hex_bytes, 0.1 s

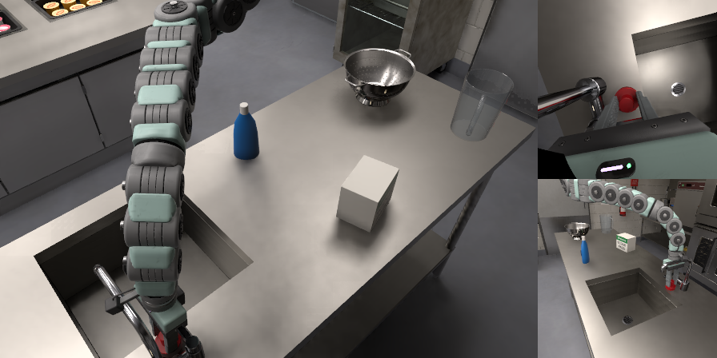R -219 866 388, -10 99 -8, -67 0 75, 38. Base. Camera 1822, 0 72 70, 100 0 0

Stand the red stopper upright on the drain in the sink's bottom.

800800800800800800D62800800800
